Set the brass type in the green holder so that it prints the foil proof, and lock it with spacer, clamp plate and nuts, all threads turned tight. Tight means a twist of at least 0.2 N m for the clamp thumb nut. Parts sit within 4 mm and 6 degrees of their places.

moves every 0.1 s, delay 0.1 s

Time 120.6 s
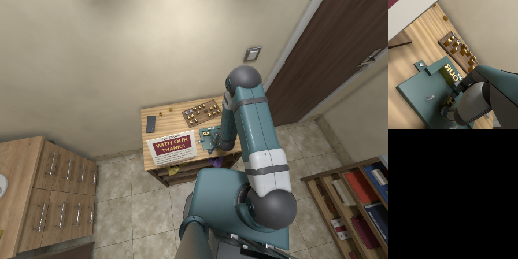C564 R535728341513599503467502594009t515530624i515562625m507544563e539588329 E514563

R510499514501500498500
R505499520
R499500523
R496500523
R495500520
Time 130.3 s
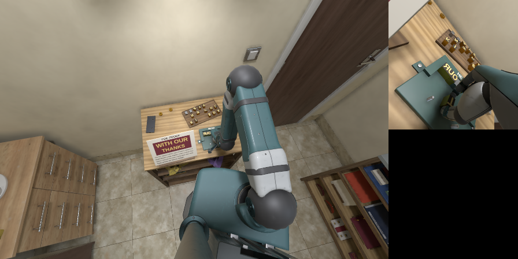C564 R535728341511599500471503596009t516531624i515563625m507545562e539588329 E514563

R497501497507476485500
R498502498509478485500
R498502497510480487500
R499502497510483488500
R500502498509486490500
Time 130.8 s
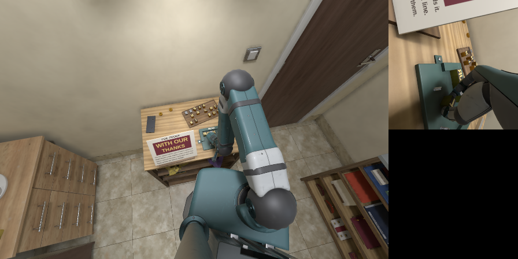C564 R534729341533590526433503574008t515531624i515563625m507545562e535592329 E514563

R500502499507491493500
R500501499503496497500
hold
hold
Rt500505498i501494498
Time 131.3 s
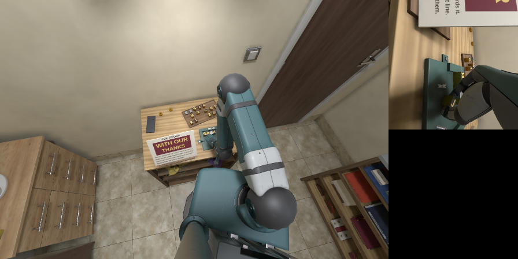C564 R535729341537585537425504566008t515531624i515563625m507545562e533596329 E514563

R500499500t500502500i500498500
Rt500499500i500501500
R500499501499501501500t500497500i500503500
R501498502496506504500t500495500i500505500
R501497502492512509500t500493500i500506500m500499505
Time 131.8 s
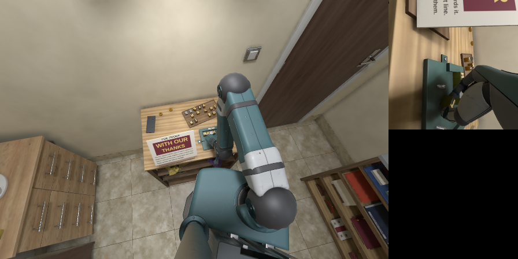C564 R535729341537586535426504567012t514528624i515565625m507545562e534596329 E514563

R502496503489519513500t501495500i500504500m500498507
R503495504488524516500m500499508
R503495503489527518500m500500506
R503496502491528518500m500500505
R503497502494528518500m500500502
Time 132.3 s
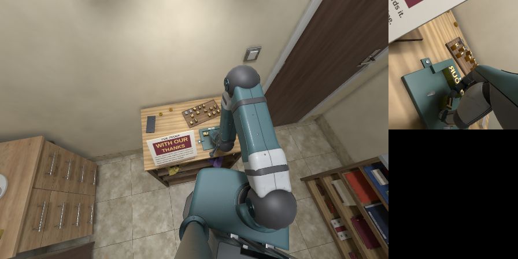C564 R535727341519598506457503590019t515523624i515570625m507544571e537587328 E514563

R503498502496528518500m500500502
R504500501497528518500
R505502500499528518500
R504503499501527518500
R504503498503526518500
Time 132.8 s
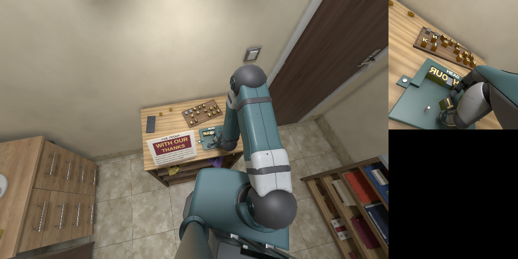C564 R535727342490599498502502600019t515523624i515570625m507543574e542587329 E514563

R503502498504521515500
R502502498504515512500
R502501499503508507500
R501501500501503502500
hold
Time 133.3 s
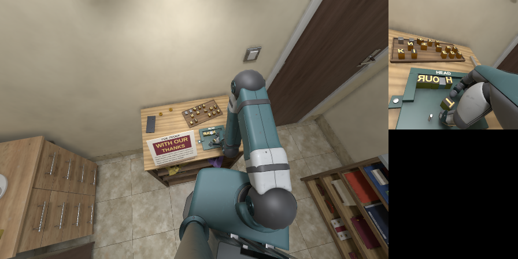C564 R536728341466594511535502594019t515523624i515570625m507543574e544594331 E514563

R500500500
Rt500504500i500496500
R499499498
R498500497500499500500t500504500i500495500
Rt500504500i500495500
Ri500495500
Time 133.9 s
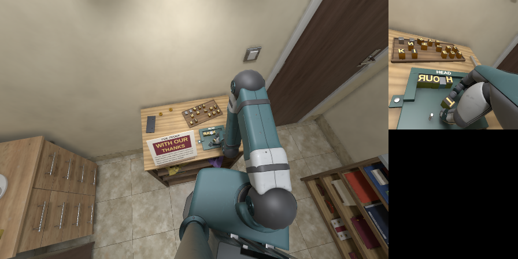C564 R535728341466594511534502594014t515526624i515567625m507543574e544594331 E514563

Rt500503500i500495500
Rt499503500i500495500
Rt500503500i501495500
R500500500500499499500t500504500i501495500
R499501501498493495500t500502500i500497499
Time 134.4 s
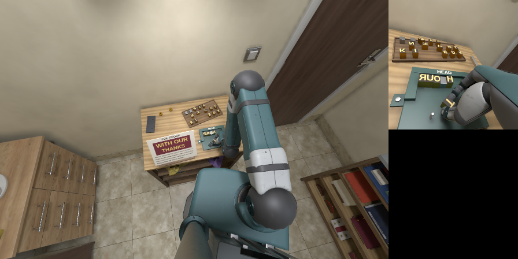C564 R535728341467594510534502594007t515530624i515560626m507543574e544594331 E514563

R498501501497487490500t501506498i501494497m500500498
R497501502497481486500t501508497i501492496m500500497
R497501501497478484500i501492497
R497500501498476483500t500509498i501492498m500500497
R497500500500476484500m500500497
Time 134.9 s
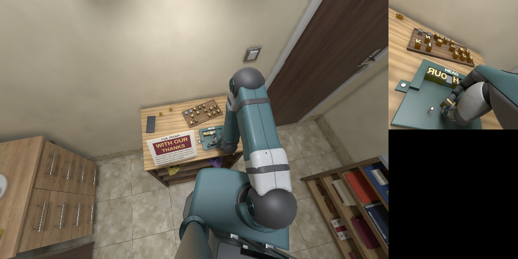C564 R535728341484599500509501600005t516531624i516558625m507544571e542590330 E514563

R496500499502476484500m500500497
R496501499503475484500m500500497
R496501498504475484500
R497501498506476485500t501508498m500500497
R497502497508476485500
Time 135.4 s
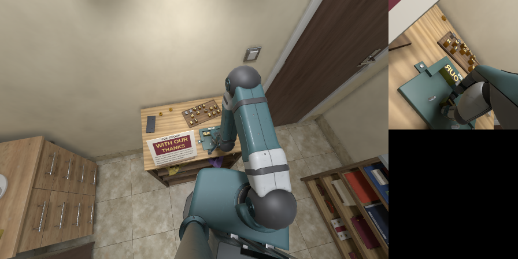C564 R534728341514599504465502594004t515532624i516559625m507544567e538588329 E514563

R498502497509477485500m500500497
R498502497509479486500
R499502497510482488500
R500502497510486490500m500501498
R500502498508489492500
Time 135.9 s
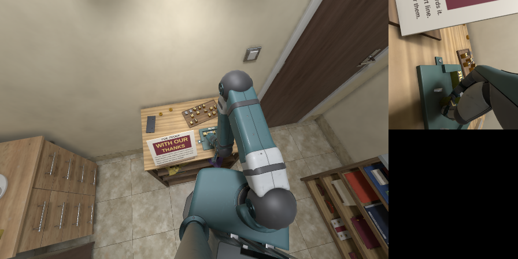C564 R534728340533590529432502573004t515532624i516558625m507544564e534594329 E514563

R500501499505494495500
R500501500
hold
R500501500500500500500
R500500500t501506498i501494498
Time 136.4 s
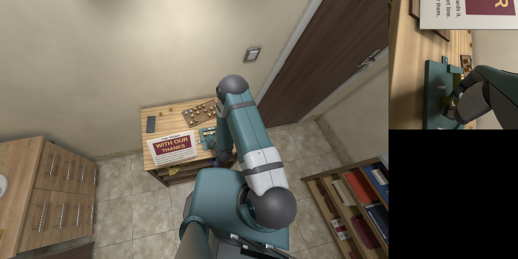C564 R534729340536584540425502566005t515532624i516558625m507545562e533597330 E514563

Rt500502500i500498500
Rt500499500i500501500
R500499500t500497500i500503500
R500498500499501501500t500495500i500505500
R501498501495506505500t500491500i499512500m500499505
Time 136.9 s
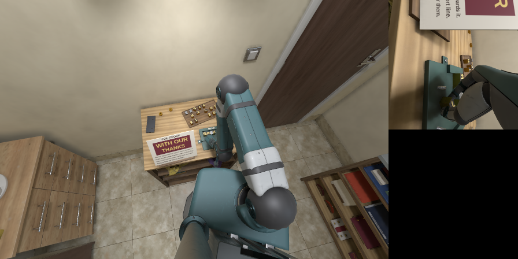C564 R534728340536584540425502566008t515530624i516560625m507545562e533597330 E514563

R501497503491513509500t500494500i499509500m500499504
R502496504488520514500t500497500m499499508
R503496503487524517500m499500506
R503496503488527518500m499500506
R503496503491528518500m500499503
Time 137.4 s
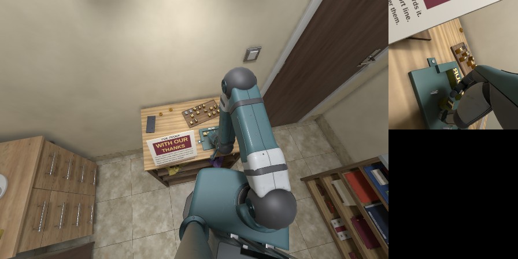C564 R534727340524596513449501586019t515523624i515571625m506543571e536589328 E514563

R504496502493529519500m500500502
R504498501495530519500m500500502
R504500500497530519500
R505501499500529520500
R505502498502529520500
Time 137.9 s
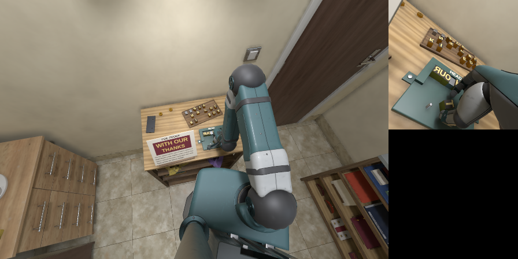C564 R535726341491600498500502600019t515523624i515571625m506543574e541586328 E514563

R505503498504528520500
R504503498506526520500
R504504497508524520500
R503503497508519517500
R502502497507513513500
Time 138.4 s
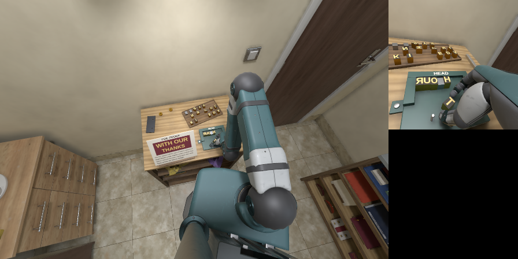C564 R535727340459589520545502589019t515523624i515571625m506543574e544597331 E514563

R501501498504507507500
R501501499
hold
R500500500500500500500
R500500500t500505500i500495500
hold
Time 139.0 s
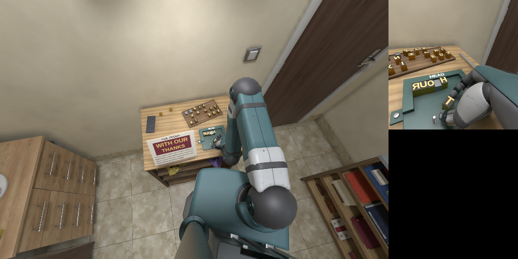C564 R536728340453584528553502585019t515523624i515571625m506543574e545603332 E514563

Rt500505500i500495500
Rt500504500i500495500
Rt500504500i500495500
Rt500504500i500497500
Rt500502499i500497499
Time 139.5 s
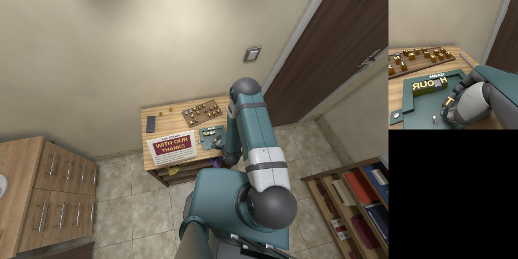C564 R536728340453584528553502585010t515529625i515564626m506543574e545603332 E514563

Rt500506498i501493498m500501498
R500500501500499499500t501508497i502490497m500500497
R499501501497495495500m500500497
R498502501494490490500t501509498m500500497
R497501502493486487500m500500497
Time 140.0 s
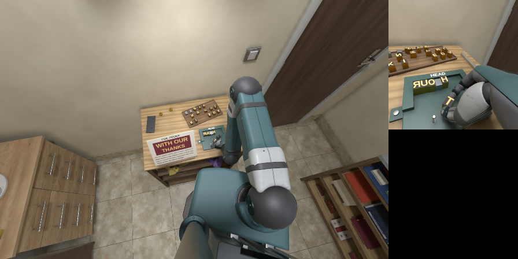C564 R535728340455586525551502586008t515530624i516563625m506543572e545602332 E514563

R497501502493483485500m500500497
R497501503494481484500m500500497
R497500503495480484500
R497500502497480485500m500500497
R497501501498479485500
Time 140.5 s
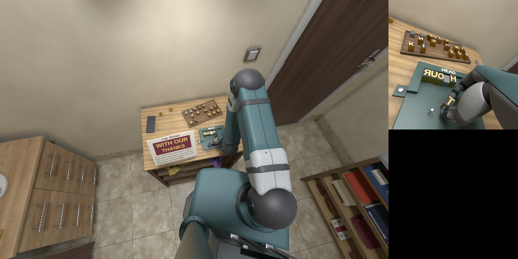C564 R535728341475597504523501597008t516530624i516563625m506544567e543592330 E514563

R497501501499479485500m500500497
R497501501499479486500
R497501501500480487500
R498501500502481488500m500501499
R498501500502484490500
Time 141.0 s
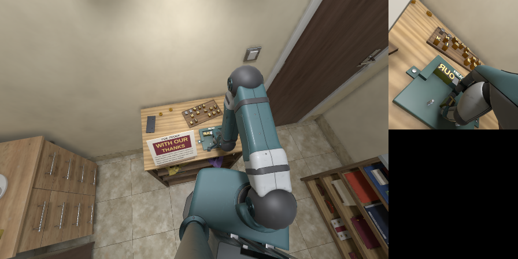C564 R535728341503600499482502598008t516530624i516563625m506544564e540588329 E514563

R499501500502488492500
R500501500501493495500
R500501500
hold
hold
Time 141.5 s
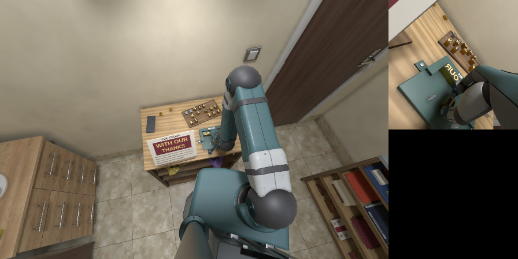C564 R535728341513599502468502595009t516530624i516563625m506545563e539588329 E514563

R504499501501500499500
R508498502501500498500
R515499503501500497500
R520499505501500496500
R514499512501500497500
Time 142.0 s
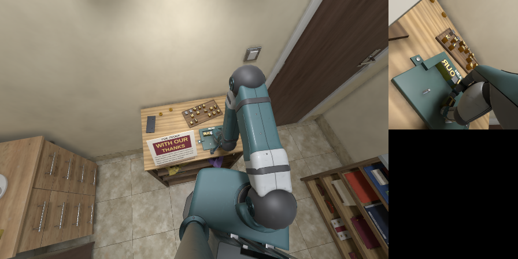C564 R539728342516599503468502595009t515530624i516563625m506545563e541588329 E514563

R505500519
R500500523
R497500523t499507498i500493498
R496499521
R495499517
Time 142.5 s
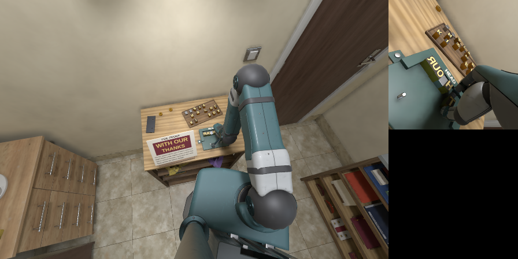C564 R541728352518598504468502595009t515530624i515563625m506545563e544587329 E514563

R494500511500500501500t501508498
R492501505
R493501500500500501500i501492498
R495500499500500501500t501509498
hold
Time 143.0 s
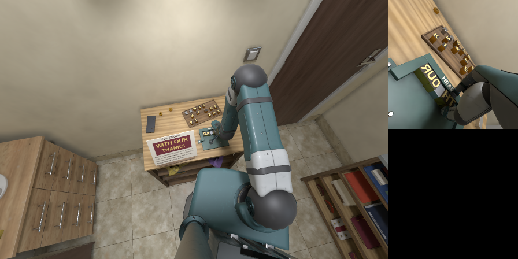C564 R538728356516599504467502594009t515530624i515563625m506545563e543587329 E514563

hold
hold
Rt501504499i501496499
R500501500t501500500i500499500
Rt500498500i500502500
R500500499t500496500i500504500
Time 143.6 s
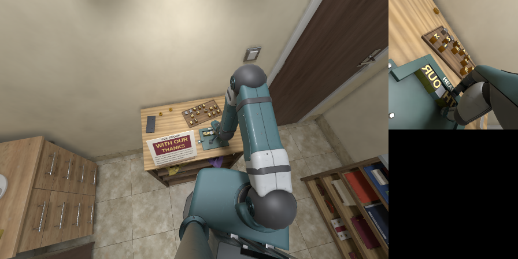C564 R537728356516599504467502595010t515529624i515564625m506545563e542587329 E514563

R500495499
R500489499i500503500
R498482500499501501500m500499503
R494478504499501502500i500501500m500500506
R480482514496503504500m500500506
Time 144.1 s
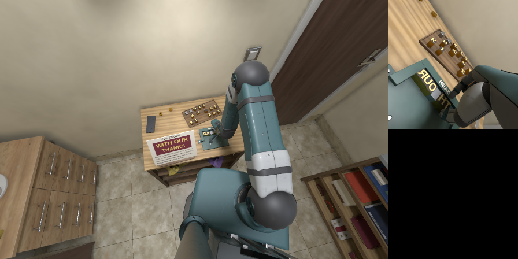C564 R537724356515599503468502595015t515526624i515567625m506544564e542583327 E514563

R466489524493505507500m500500503
R455497531492507509500m500498504
R451503533492509510500m500499504
R456507529493508509500
R463507524495507507500
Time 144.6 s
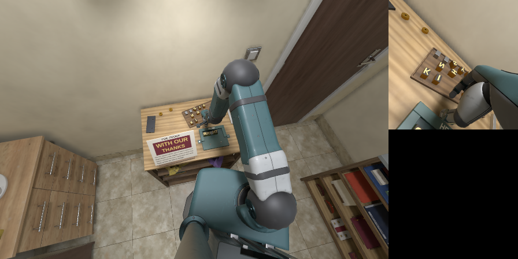C564 R519720368502600491477509597015t515526624i515568625m506542571e533579324 E514563

R472506517497506505500m500501502
R480505512498504504500
R489503506499502502500
hold
R500500500
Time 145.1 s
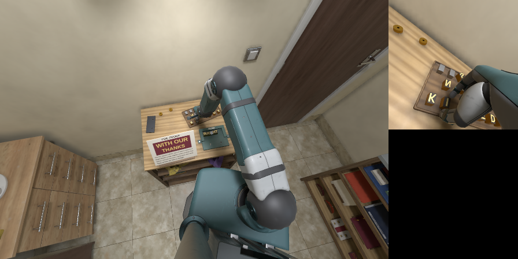C564 R505723376493599484485514598015t515526624i515568625m506544574e527585325 E514563

hold
Rt501499500i500501500
R500502502499500500500
R500504504497500499500t500499500
R501507504496500499500
R501510504497500499500
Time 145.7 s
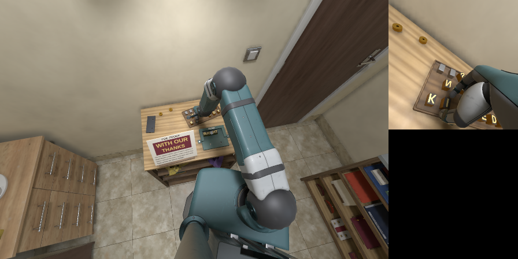C564 R505724377493598482485517597017t515525624i515569625m506544574e527587325 E514563

R501511503
R500510501
R500509500
R500506500
R500503500
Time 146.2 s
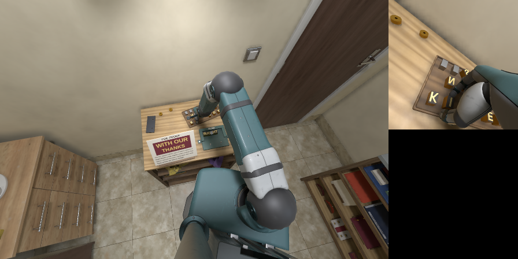C564 R505729378494598480486519597017t515525624i515569625m506544574e527592327 E514563

hold
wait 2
Rt500505500i500495500
hold
Ri500495500
Rt500504500i500495500
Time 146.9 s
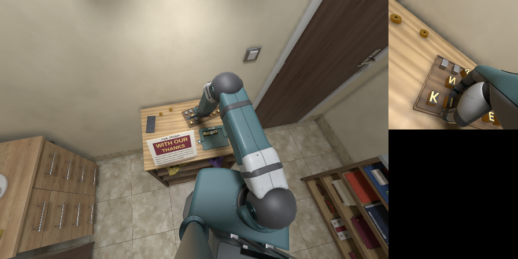C564 R505730378494598480486519597014t515527624i515567625m506544574e527592327 E514563

Rt500502499i500497499
Rt501506498i501494498m500500498
Rt500509497i501491497m500500497
Ri501492498
R501497500t500508498m500500497
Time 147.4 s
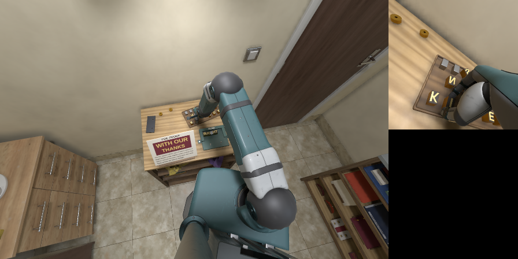C564 R505730378494598480486519597009t515530624i516564625m507544573e527592327 E514563

R501492500i501492498m500500497
R501484499m500500497
R501475498m500500497
R508473490500501500500
R520477476501503501500m500500497
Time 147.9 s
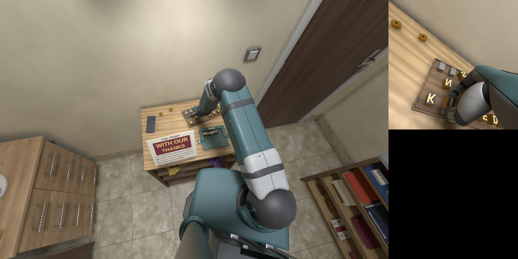C564 R505723377494598480486519597009t515530624i515564625m507544568e527587325 E514563

R530485463503505501500
R535493456503505501500m500500497
R538500453503506501500
R538505453503507501500
R536509457503507500500m500501498
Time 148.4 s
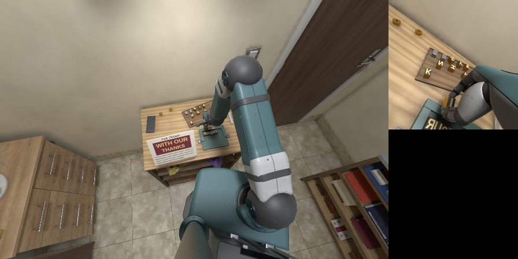C564 R521717359491599486494513599009t515530624i515564625m507544564e534575323 E514563

R532511461503506500500
R524515471502505500500
R514520484501503500500
R507520494
R503515499
